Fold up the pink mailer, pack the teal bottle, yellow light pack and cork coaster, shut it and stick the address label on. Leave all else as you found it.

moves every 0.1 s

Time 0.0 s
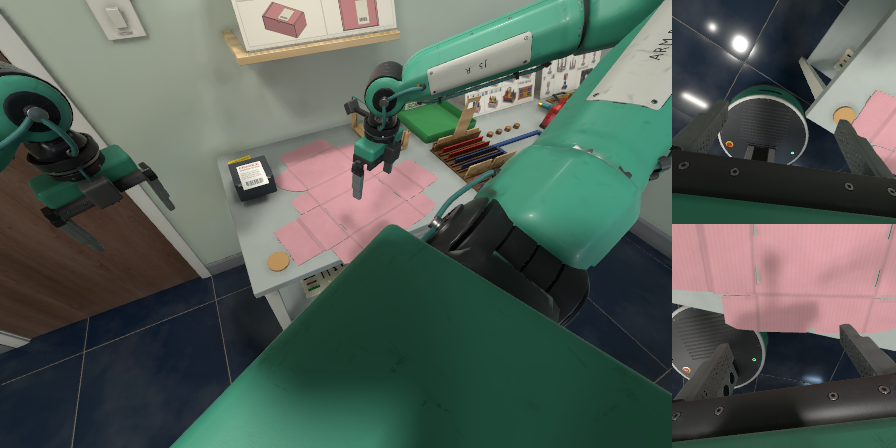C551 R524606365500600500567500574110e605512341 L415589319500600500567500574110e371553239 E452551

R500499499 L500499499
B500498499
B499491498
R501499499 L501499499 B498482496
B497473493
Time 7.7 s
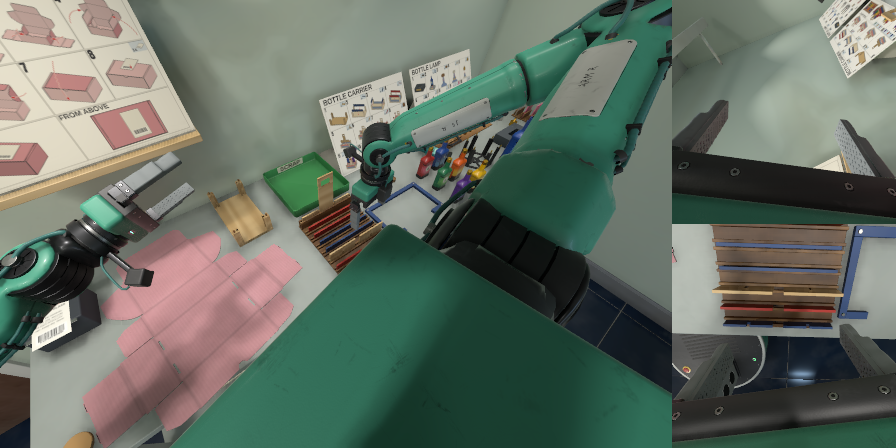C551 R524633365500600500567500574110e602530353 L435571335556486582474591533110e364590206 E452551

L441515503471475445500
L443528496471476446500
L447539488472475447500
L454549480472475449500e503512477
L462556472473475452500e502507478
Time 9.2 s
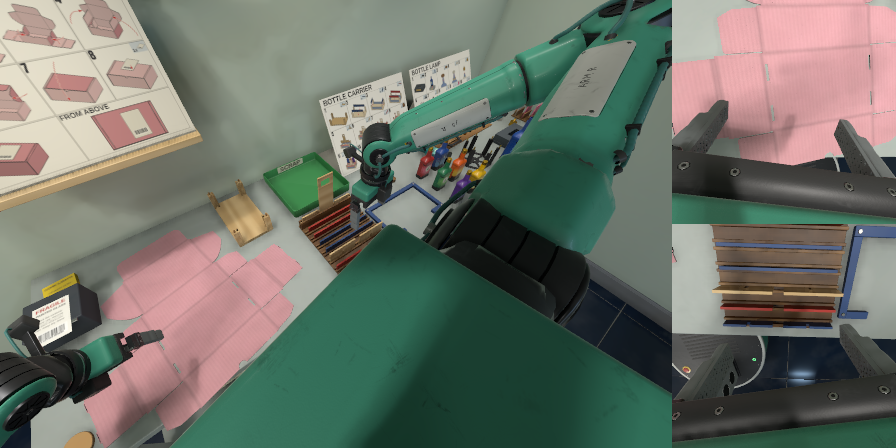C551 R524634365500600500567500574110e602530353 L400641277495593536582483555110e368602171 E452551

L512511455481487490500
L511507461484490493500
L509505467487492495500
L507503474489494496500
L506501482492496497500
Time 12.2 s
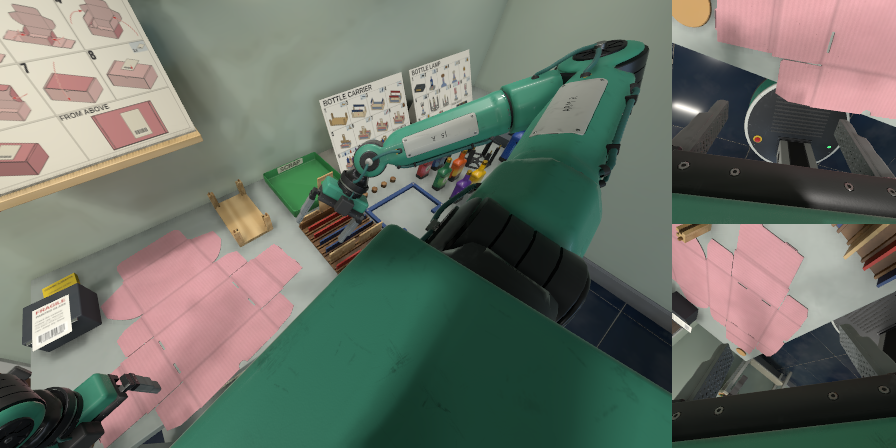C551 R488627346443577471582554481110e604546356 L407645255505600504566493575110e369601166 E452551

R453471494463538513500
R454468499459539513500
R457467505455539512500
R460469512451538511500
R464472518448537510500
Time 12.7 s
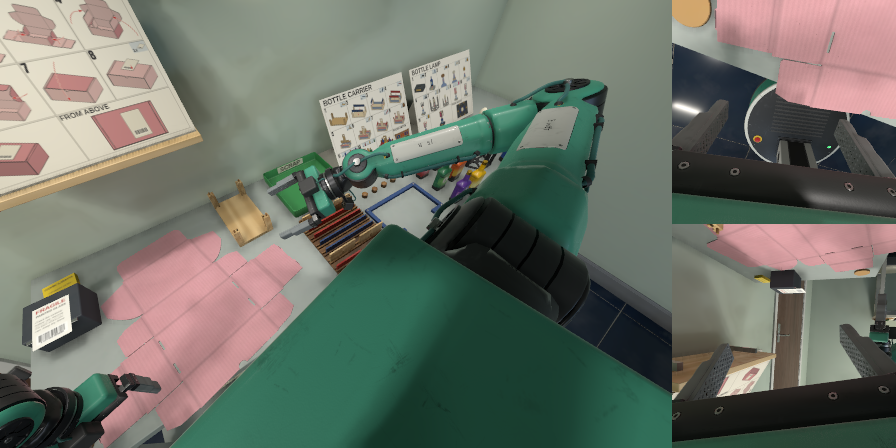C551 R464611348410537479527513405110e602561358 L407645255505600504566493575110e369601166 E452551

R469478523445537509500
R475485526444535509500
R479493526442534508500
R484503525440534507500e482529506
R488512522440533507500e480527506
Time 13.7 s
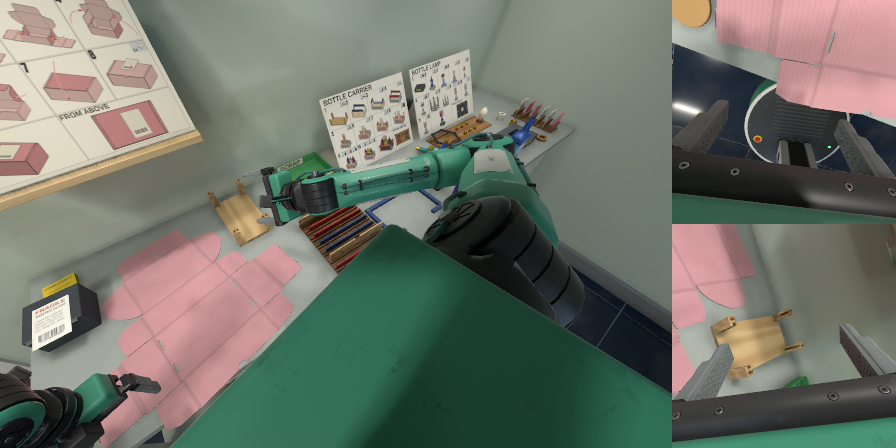C551 R447621365419546536484423561110e582590364 L407645254505600504566493575110e370602166 E452551

R505535476455529494500e473518505
R508533470460528492500e473516505
R510529467464526490500e474513504
R513525464468524488500e476511504
R515520464473522487500e476510503
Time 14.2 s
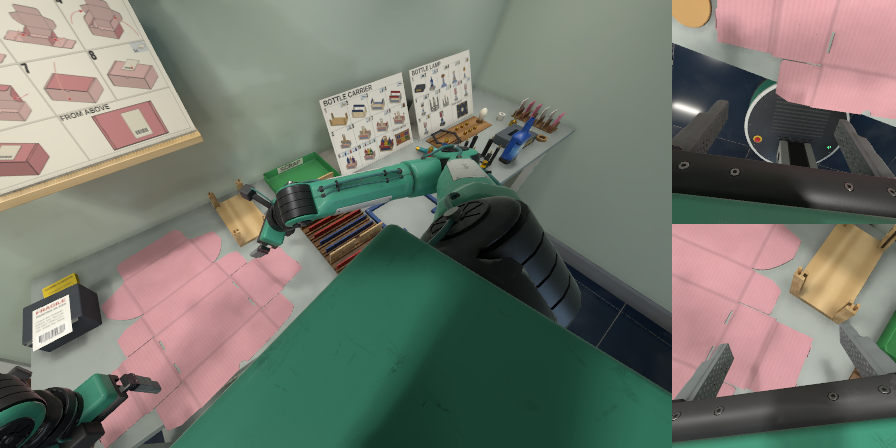C551 R452639349447581523521487597110e569598366 L407645254505600504566493575110e370602166 E452551

R516515464477521485500e475510503
R516511466481518485500e476508502
R516507469484516485500e479507502
R517504473487514486500e481506501
R516501477491511487500e483504502
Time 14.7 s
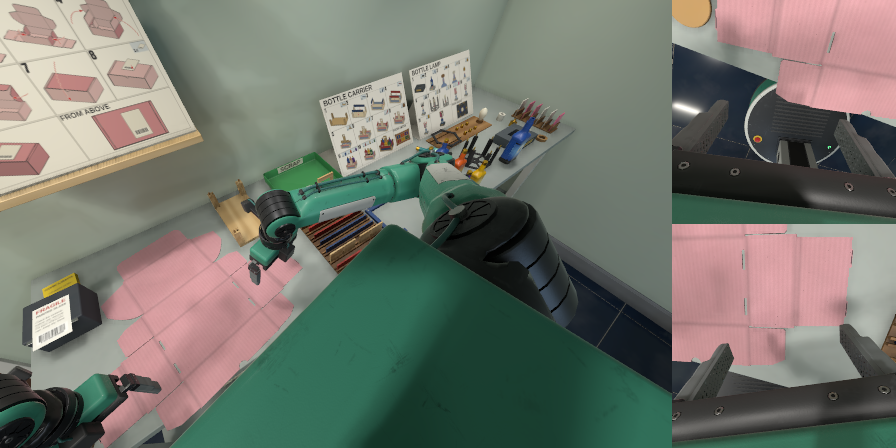C551 R461645332477597504553510584110e558602367 L407645254505600504566493575110e370602166 E452551

R514499480493510488500e484504501
R511498484494508490500e487503501
R510499488496505492500e491501501
R508499491497504494500
R505498494498503496500
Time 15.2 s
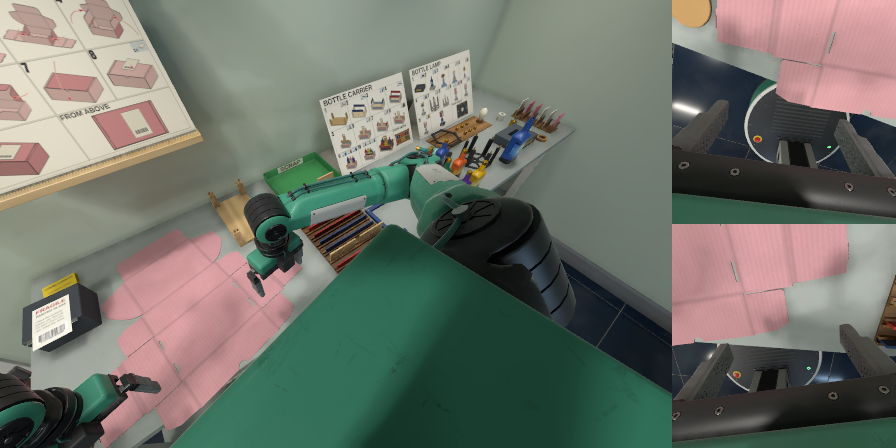C551 R467645323494600496566507575110e552603367 L407645254505600504566493575110e370602166 E452551

hold
hold
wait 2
R501499499
R502498499
hold
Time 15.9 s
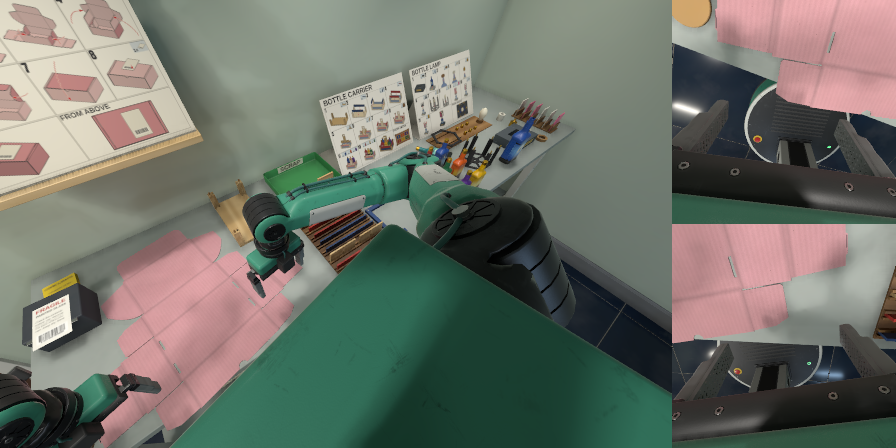C551 R467644323496600495567507574110e551603367 L407645254505600504566493575110e370602166 E452551

hold
hold
E510500
E534499
E567498
E598497
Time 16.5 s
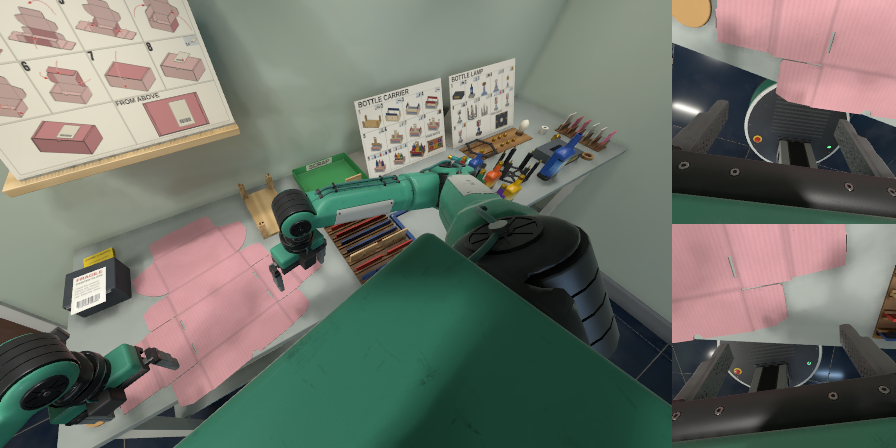C551 R479644326495600496576507565110e568603360 L410645266506600504575493566110e363602183 E459551

E616496
E619496
E605497
E576498
hold
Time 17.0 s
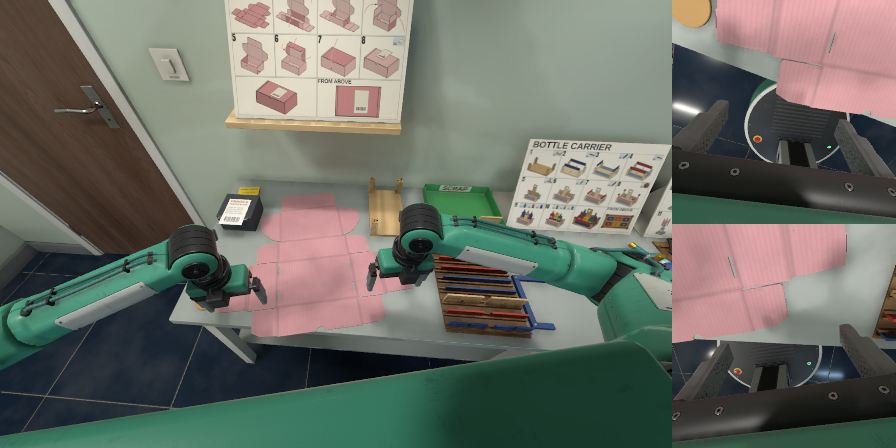C550 R538645321493600499599507510110e630604297 L447646311507600500599493511110e361603271 E494550

hold
hold
hold
hold
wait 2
R494521500501500500460 L504520500500500500460
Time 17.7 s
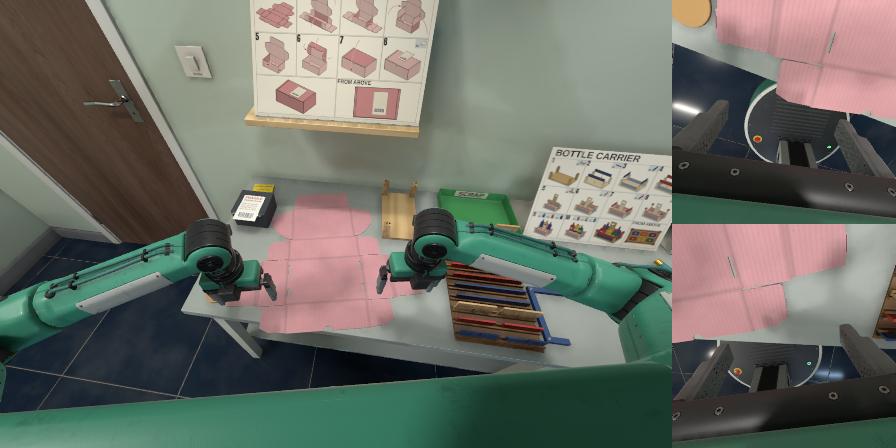C550 R541646320493600500600507506108e633604293 L451647314507600500600493507110e362603276 E496550

R489542500501500500460 L508541500500500500460
R488546499500499500466 L509546499500501500460
R490540499 L507540500501501500475
R492537498501500501500 L507536499
R494532498 L506531499
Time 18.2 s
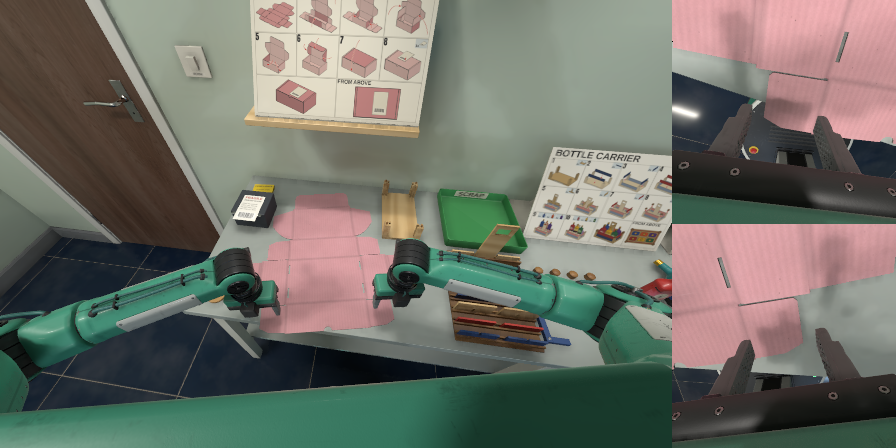C550 R536670320493600500600507507063e628614289 L455670314506600499600494506064e367612273 E496550

R496518498 L503518499
hold
R500500499 L500500499
hold
R501500499 L500500499
R500507500 L501507500
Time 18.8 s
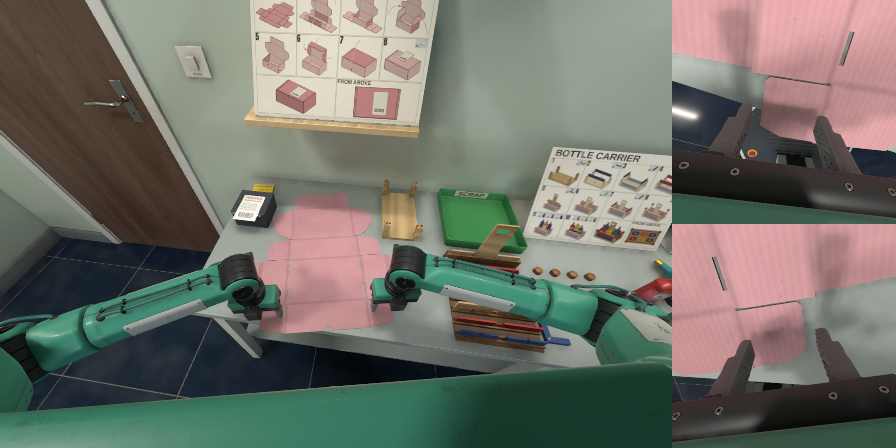C550 R535673320493600501600507507063e627616288 L456674314507600500600493506064e368614272 E496550

R498514500e497502501 L502515500500499500500
R498513500 L502514500
R498508500 L502508500
R494504498 L506503500
R490501498 L510500500
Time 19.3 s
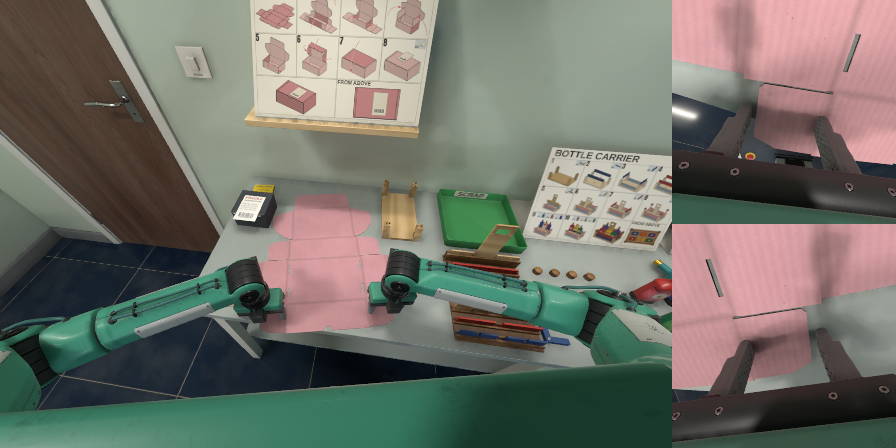C550 R534678321494600501600506507064e625617289 L457679315506600500600494507064e371617273 E496550

R490495498 L510494500
R493487499 L505487500e500496507
R492480499 L507480499
R490478498 L510477499
R486478498 L514478500
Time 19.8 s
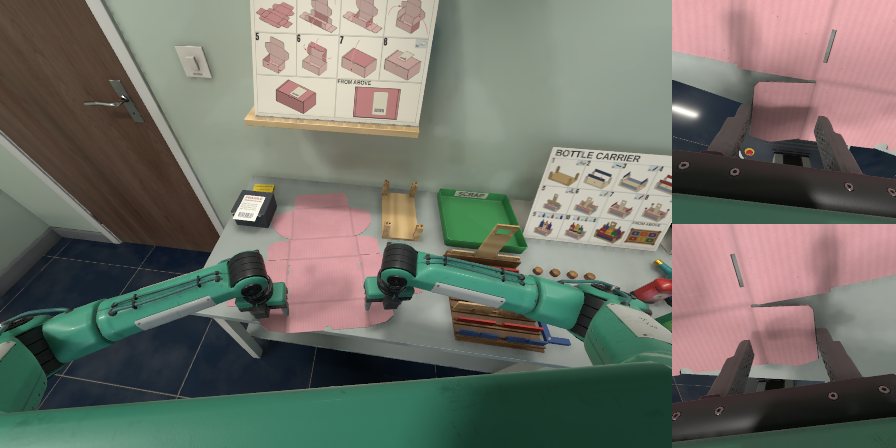C550 R531670320495600501600505507065e623617292 L460670314505600500600495507065e372616276 E496550

R482479498 L518480501
R478482498 L521482501
R476486498 L524486501
R474491497500499505500 L526491501500501496500
R474495497500500507492 L525495501500501493491
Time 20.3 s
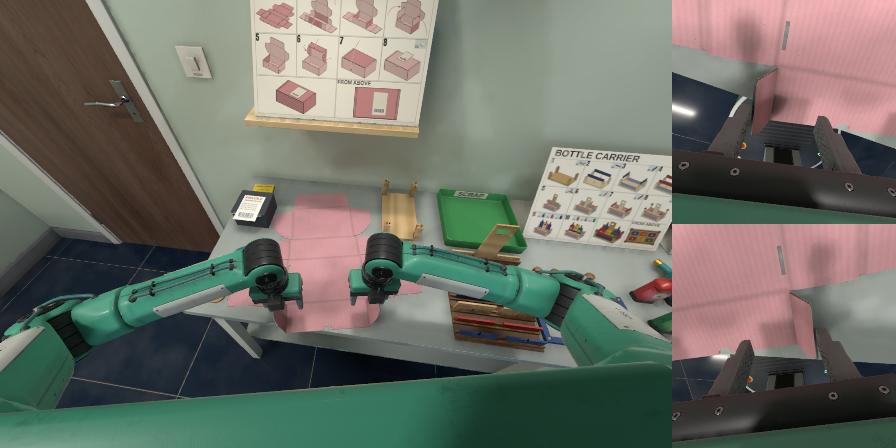C550 R520661320492600501599508507064e614619298 L471662315507600499599493507063e380617284 E496550

R477501498500500511500 L523501501501500489500
R481506498499500514487 L518506501501500486488
R487513499498500516500 L512512500501500484500
R493517499499500517493 L507516499501500484493
R499521499499500517500e524502474 L502521499500500484500
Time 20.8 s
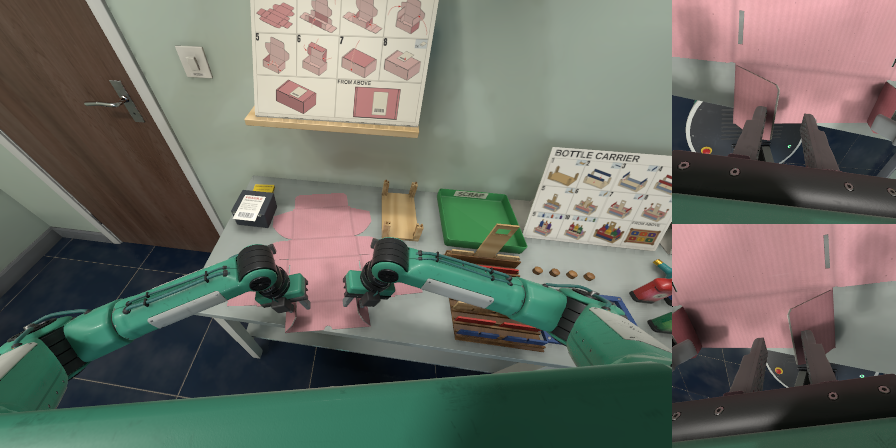C550 R512665319466594498594534506036e617622292 L479665316533595502594467507036e378621277 E496550

R499513499499500516500 L502514499500500484500
R500506499500500511500 L500507499501500489500
R501501499 L499501499501500495500
R508484501500500500500 L491484500500500500500e491488502
R516468505500500497528 L483468502500500502528
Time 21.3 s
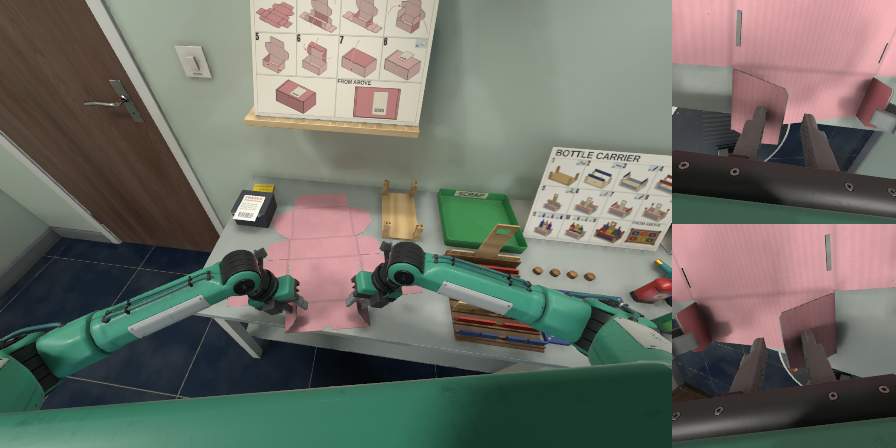C550 R514662319456590498589544507037e624621286 L476663316544590502590456506037e371620270 E496550

R521470516501500495500 L478470512500500505500
R522481527501500493500 L476481523499500508500
R522491537500500491500 L474491534499500509500
R519500542500500490500 L475500539499500510500
R515507544501500490500 L478507542500500510500
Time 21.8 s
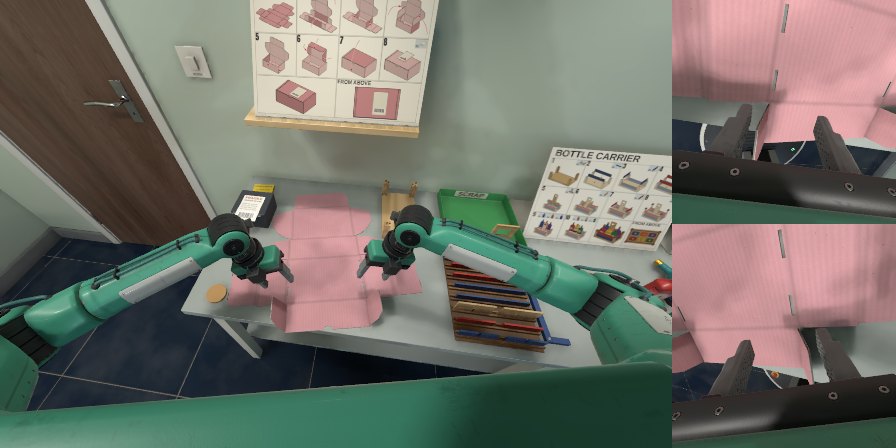C550 R526656338470595499595530507064e625612294 L463657333529596501595471507064e370611278 E496550

R511513544501500490500 L483512542500500510500
R508516543501500489500 L486515542499500510500
R507516543501500490500 L487516543500500510500
R507517542501500491500 L486517541500500510500
R507517539502500492500 L487518537500500508500e520496523
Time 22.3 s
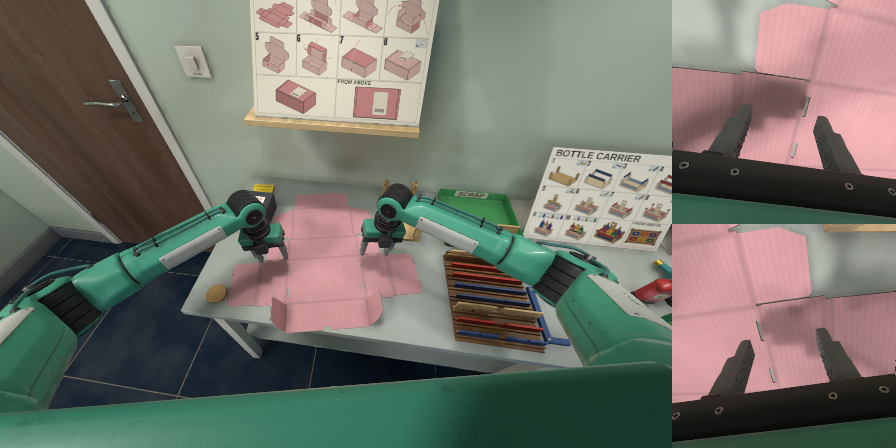C550 R530666362488599500599512507064e613611305 L455667356512599499599489507064e380610291 E496550

R506519534502500494500 L490519533501500506500
R505520528501500496500 L492519527501500504500
R503512515 L496512514
L499503504
hold
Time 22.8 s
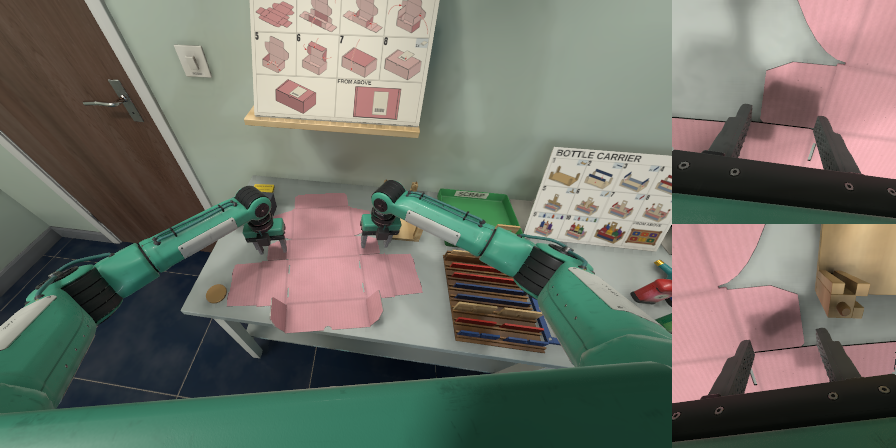C550 R532672372493600501599507507064e606612310 L452673366507600499600493507064e386610296 E496550

hold
hold
hold
hold
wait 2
R498508502e495500503 L501508501
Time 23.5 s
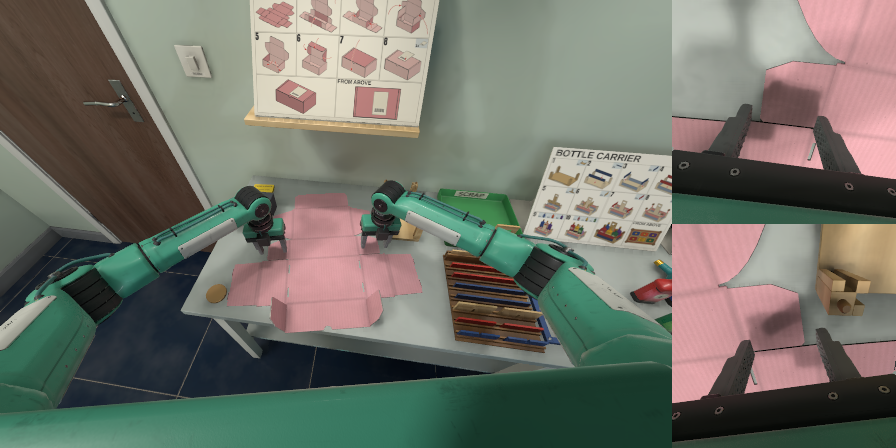C550 R532672372493600501599507507064e606612310 L452673366507600500600493507064e386610296 E496550

R497515504 L501515503501500499500
R497513503 L501514502
R497508500 L502508500
R494503499 L506503499
R490502498 L510501499
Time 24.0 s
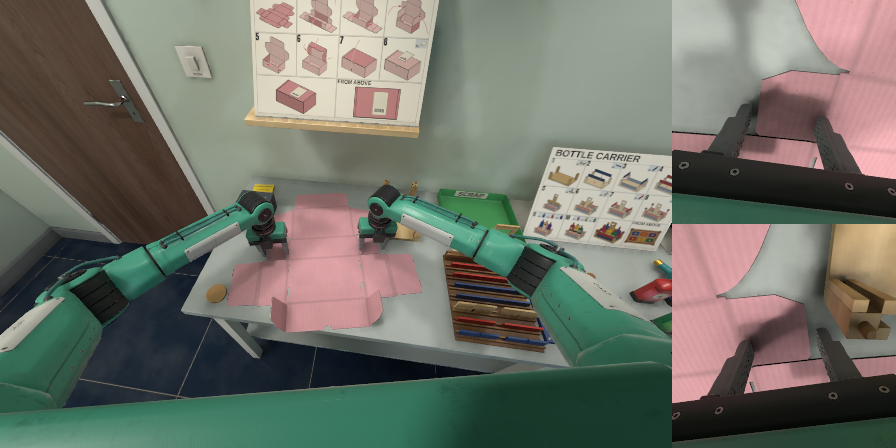C550 R531677374494600501600506507065e603613312 L453679368507600501600493507065e389612297 E496550

R490496498 L510495499
R493488498 L506488500
R492480498 L507480500
R489477497 L511476499
R485477497 L515477499
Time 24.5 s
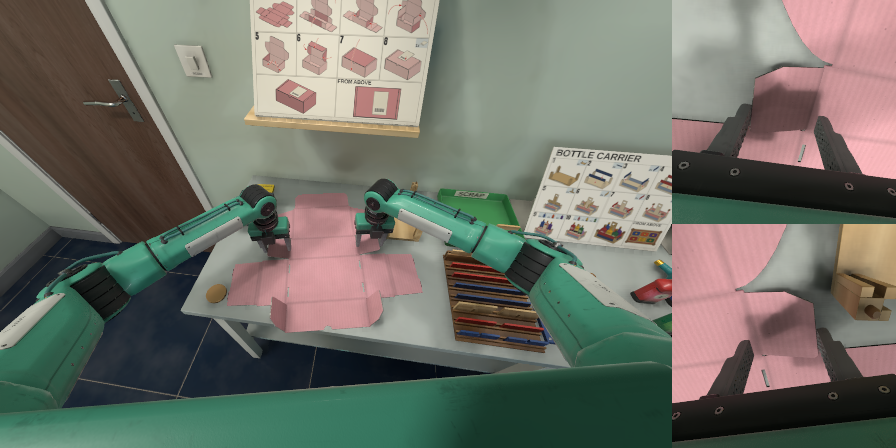C550 R528671373494600501600506507066e602611313 L456672367506600501600494507065e389610298 E496550

R481479498 L519479500
R478483498 L522483500
R475487497500500503500 L524487501e513496511
R473491497500500505500 L526491501500500496500
R474496497499499507491 L526496501500500493491
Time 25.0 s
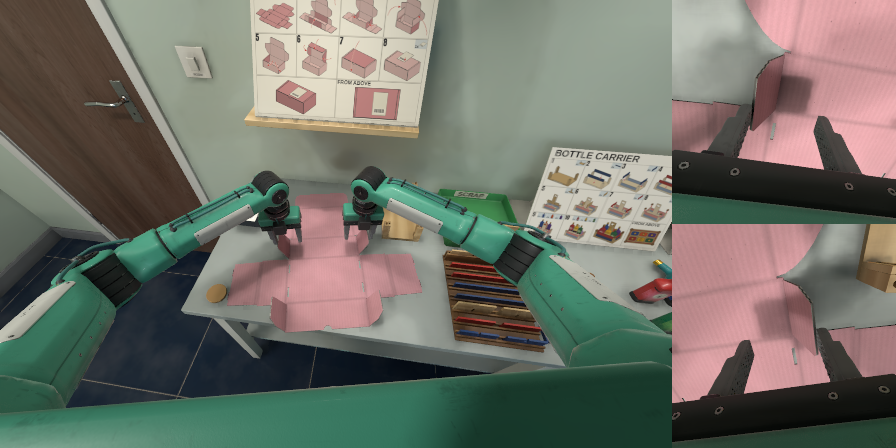C550 R517661373493600501600507506065e596609317 L466662369507600501599493507065e394608304 E496550

R477502497499499510500 L523501501500500490500
R481507498499500514481 L519507500501500486483
R487514498499500516500e507513488 L512513500501500484500
R494517498499500517493 L506516499501500484493
R500522499498500516500 L501521499501500484500
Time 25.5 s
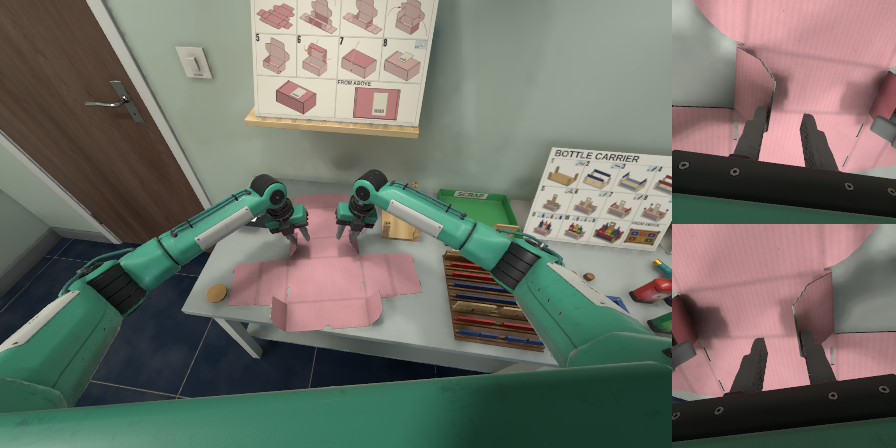C550 R508663373469595499595531507036e597614313 L475664369531595502595469507036e394613300 E496550

R498514499499500516500 L502514500501500484500
R499506498500500511500 L500506499501500489500
R502500498 L499500497501500495500
R510482499500500500500 L492483497500500500500
R519467497500499497528 L482467494500500504528
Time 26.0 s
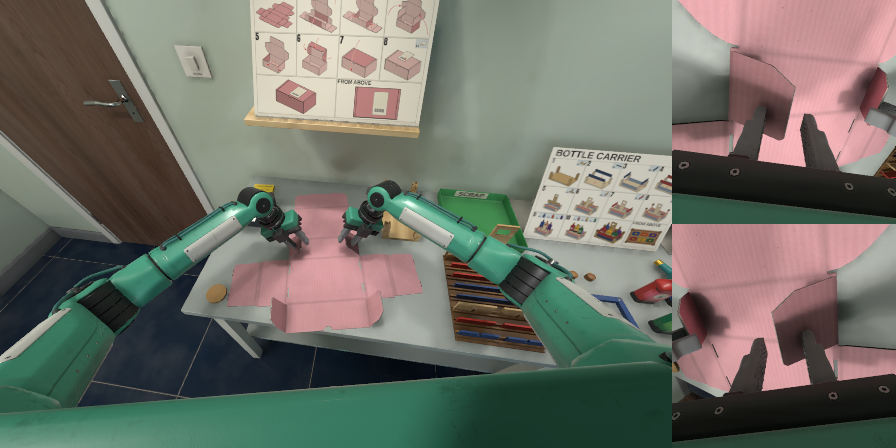C550 R509666372455589498589545506036e601617308 L475667368546589503589454506036e390617294 E496550

R529469488501499493500 L474468485500501507500
R535480477502498490500 L469480474500502510500
R539493473501498489500 L465493469499502511500e473486488
R543503473501498488500 L462503469499502512500
R545513475501498487500 L459512473499502512500
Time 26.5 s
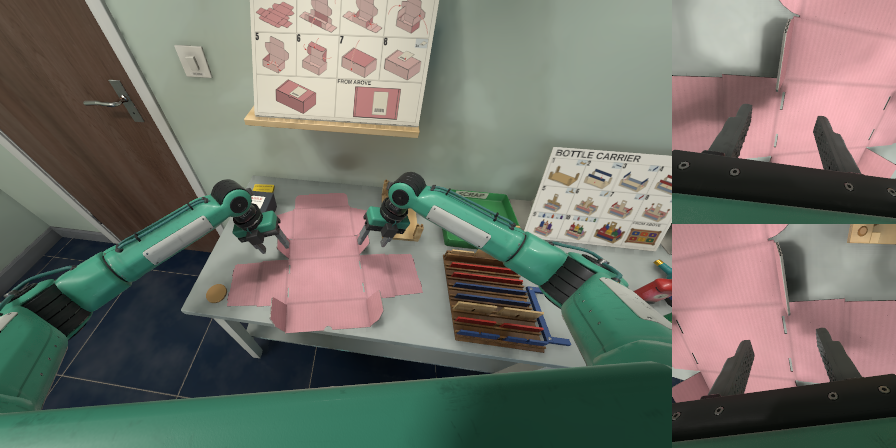C550 R530656361472596500595528510064e617610303 L456657356528596502596472504064e375608288 E496550

R546518478501498488500e526491484 L457518477499502512500
R545521479501498488500e524491484 L456521479499502512500
R542522481501498489500 L460522480499502511500
R536525485500499492500 L467525483499502508500
R528525489500499495500 L475525487500501505500
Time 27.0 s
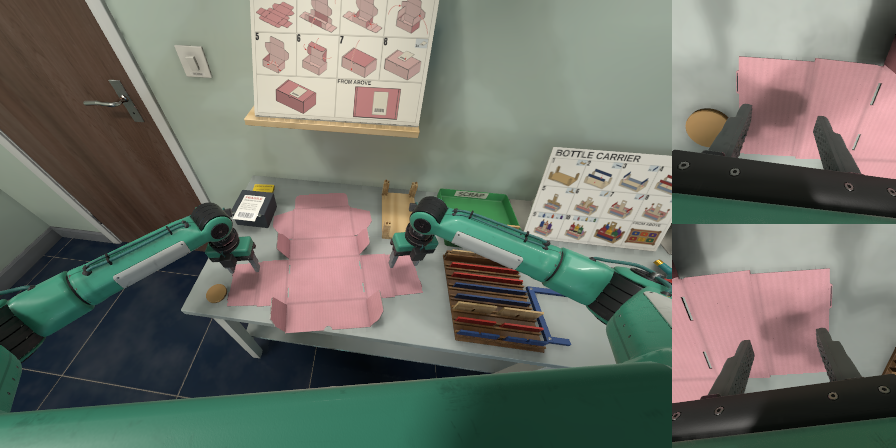C550 R553668351492600501599508513064e630607293 L434669345508600500600492500064e365606277 E496550

R515516494 L486516493
L496505498
L499500499
hold
hold
hold
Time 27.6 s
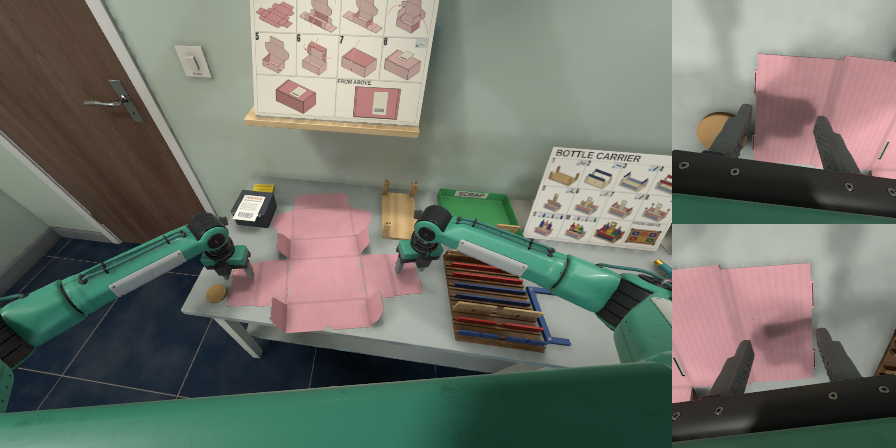C550 R556672350494600501599506514064e632607291 L430673343506600500600494500064e364606275 E496550

R499508501500500500516 L501508499500501500516
R499516503 L502515499
R499514503 L502514498
R498508502 L503508497
R494503501 L507503495
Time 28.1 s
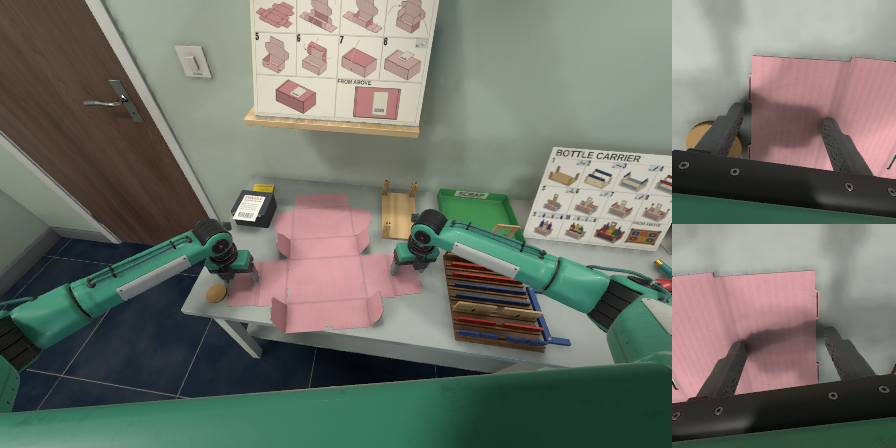C550 R556677351494600501599505514081e630609292 L431679343506600501600494500080e365608275 E496550

R490503500501500501500 L511502494500500500500
R490499500507500503500 L509498496506499500500
R494495500513500504500 L505494498512499499500
R496492499516500505500 L504492499516499498500
R496491498515501507500 L504491499516499497500
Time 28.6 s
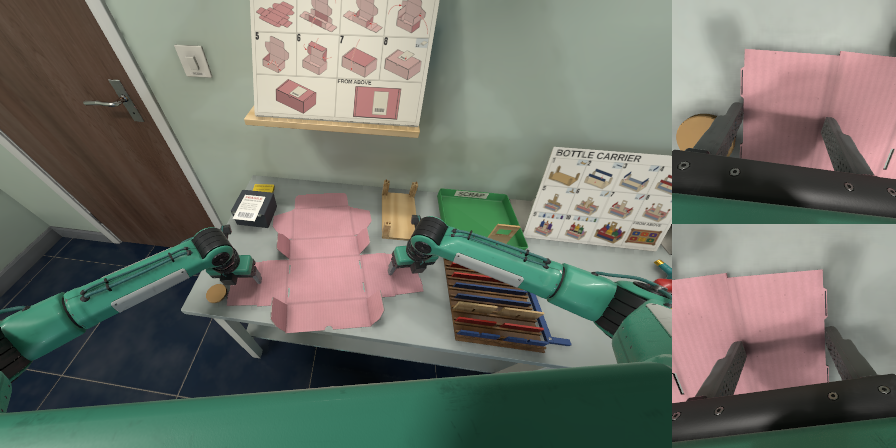C550 R554676351493598517599505513081e632609287 L433677342505599516600495501081e363608270 E496550

R496492499509502508500 L504492499510499494500e490494487
R495492500502502510500 L504492500504498491500
R495492501500502511500 L504492502501497489500
R496491500499503511494 L505491501500497488495
R496488499499502514500 L504488500501498486500
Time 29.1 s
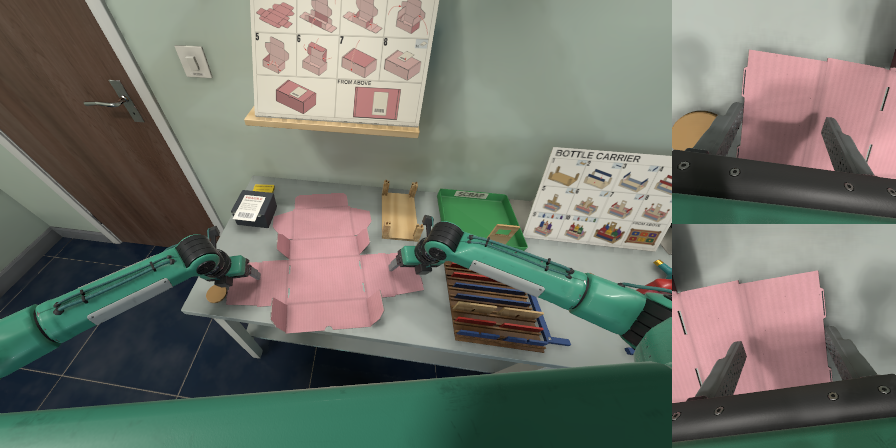C550 R554672352479595524598519508079e638607282 L433673342517595525598481505079e358606264 E496550

R496485499499501518493 L504485500501498482493
R495482498498501519500 L505482500501499481500
R493479498498500518492e512488492 L507478500501500482493
R491476499498499514500 L510475500501501486500
R488473499498499509491 L512474500499501491491
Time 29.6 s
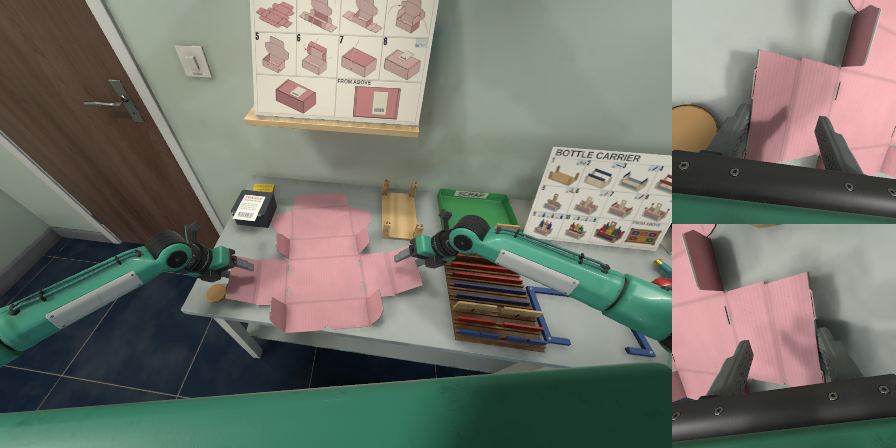C550 R552662352453586521588547507067e644601277 L435663343543586526588454506067e352600257 E496550

R482473497496498505500 L518473500496503494500
R477473496493496502494 L524474499494504497494
R470475495491495501500 L530476500492505498500
R464478494491494500500 L536477500491506499497
R459482494491494500500 L541482500491506499500e523508537
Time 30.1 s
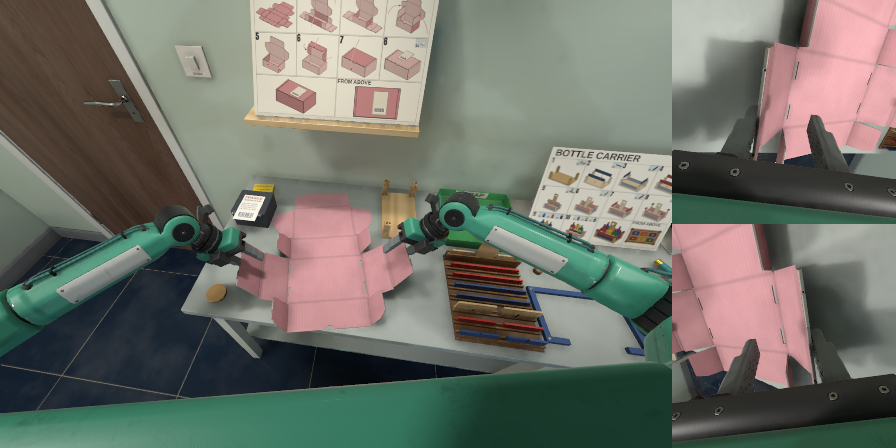C550 R539648350449586507586550506052e638602287 L448649343549586512587450506050e357601268 E496550

R457487494492496501500 L544488500492505498500e525509535
R457489493495498505500 L543489500496503494500
R460492493498499510500 L541491499499501490500
R463495494499499515500 L538495499501500485500
R465498496499500519500 L535499501502500481504
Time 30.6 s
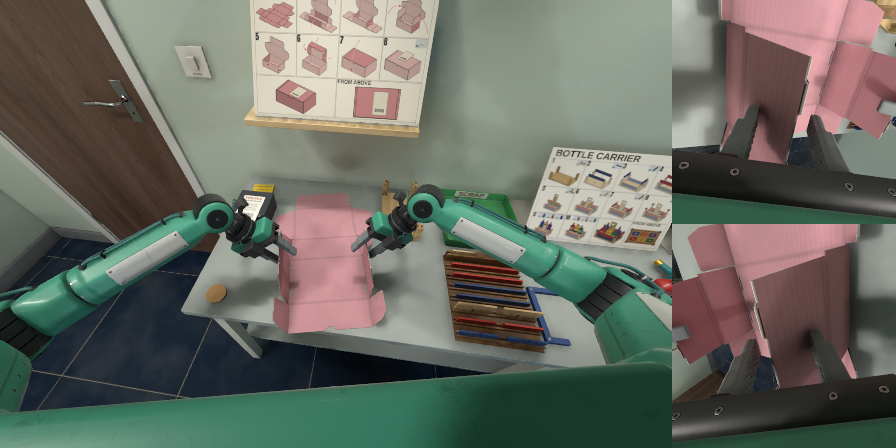C550 R516644347438578496578562506052e626610295 L471645343562579504579438505050e368609278 E496550

R468502497499501521500 L532503502502499479500
R472507497499500520500 L528506502502499479500
R477509497499500518500 L523508501502500481500
R483508498499500515500 L517508500501500485500
R493504499500500506500 L507504499500500495500
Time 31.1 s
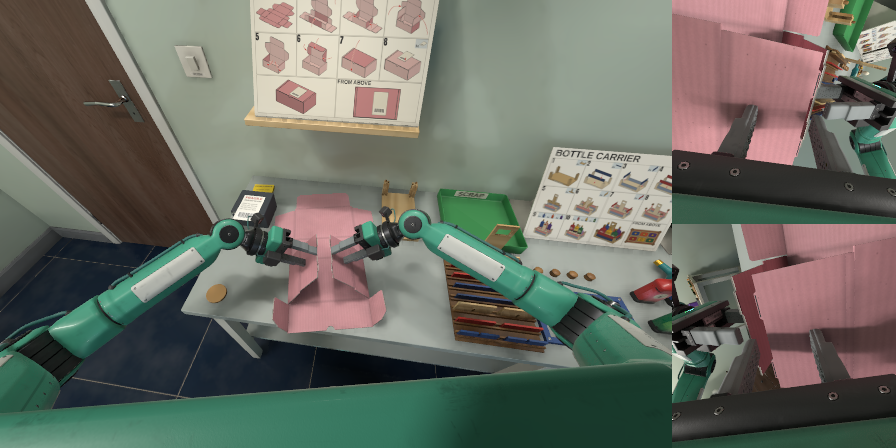C550 R502647346415552495552585504052e619623288 L485648344585552506552415504054e375622272 E496550

R504498500501500494500 L496498498500500506500
R520490501501500482500 L480491498499500518500
R536488502502500473497e518462524 L465488497498500527496
R549493503502500471500 L451493496498500530500
R559502503502500473500 L441502495498500527500
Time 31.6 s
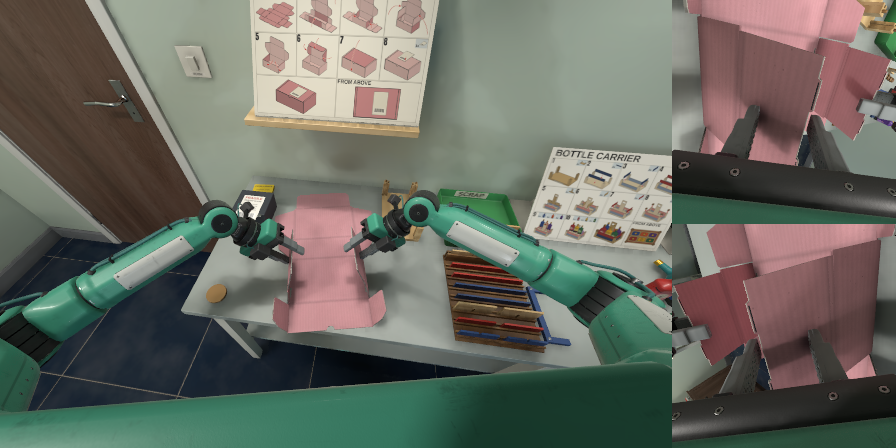C550 R516644347437578497577563506049e626610295 L472645343562578504578437505050e368609278 E496550

R564515503501500483500 L436514494499500516500e475476486
R560523503 L440523494e474484473
R537516501 L463516496
R512505500 L488504498500500501500
hold
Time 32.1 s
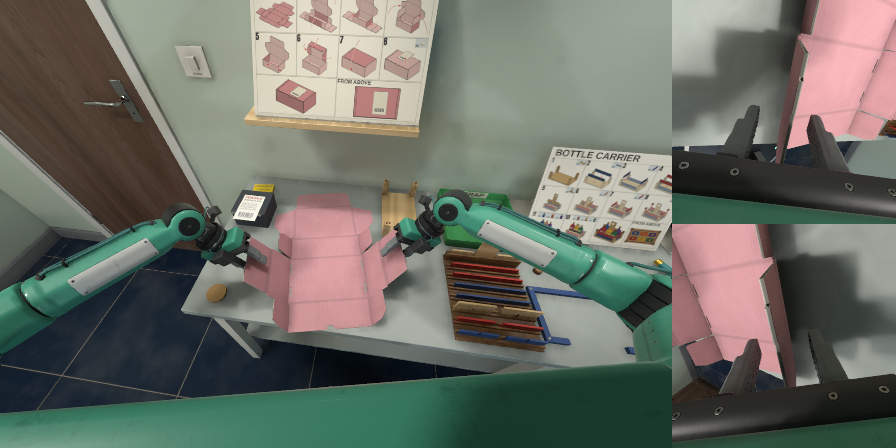C550 R539651349449586498586551506049e637603288 L448652342551586504586449506050e358601270 E496550

hold
hold
hold
hold
R499499498
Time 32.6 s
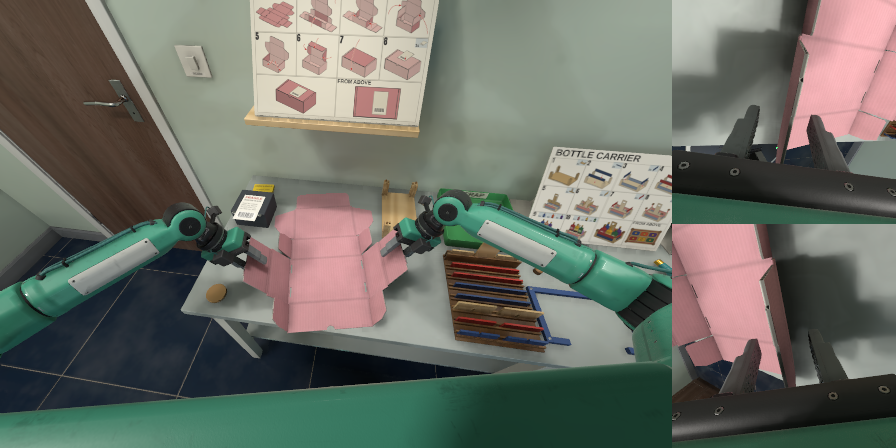C550 R539652349449586498586551506049e637603288 L448653341550586504586450506050e358601270 E496550

L500499499
hold
hold
R502499475501498499500 L491477499500502500500
R504499450502496498500 L484455498501506501514
R504499441503495498500 L495451499504514504500
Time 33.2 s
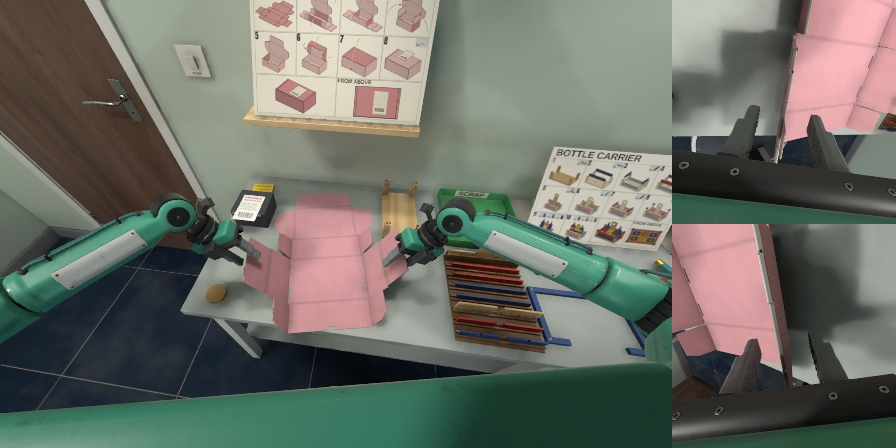C550 R540652337451587497586549509049e641601282 L445643341550587502587450502058e356597269 E496550

R500500444504493498463 L512459502505522506500
R489503456505488495500 L526473506506527508500
R476505467507482493500 L533488508507528508500
R466506474510477491500 L534501509507529508500
R461507479511475490500e462524535 L532510507507529508500
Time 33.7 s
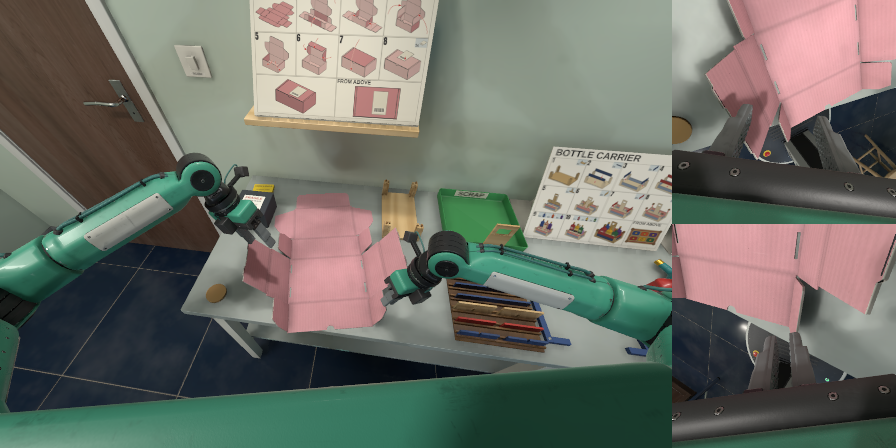C550 R530654315461592497584537539012e638606283 L458631344535593492581465454064e368595289 E496550

R458506482512474490500 L531516506507529508500
R457504484512474490500 L529521506507529508500
R456504485511474490500 L526527506508529508500e531502525
R456504487511474490500 L523533505508529508500
R456503487512474490500 L521537504508529508500
